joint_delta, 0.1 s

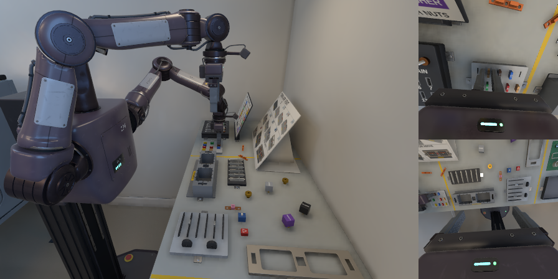R joints 166 -13 -139 70 -21 91 -159, 437 80 355, 0 0 -100, 0 -100 0, 110. L joints -22 124 5 101 -63 26 116, 432 467 28, 0 0 -100, 0 -100 0, 14. Torso joints 623. Base. Camera 481 -571 536, -9 90 -43, 100 9 -2

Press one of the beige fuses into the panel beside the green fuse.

L500500500500500500500486 B500500500
